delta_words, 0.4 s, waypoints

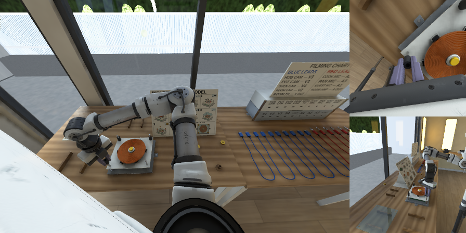R -322 523 259, 1 100 -1, 47 0 88, 16. Base. Camera 629, 0 68 73, 100 0 0

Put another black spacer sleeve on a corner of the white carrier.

R down 8 near 1 close 16 B500500500
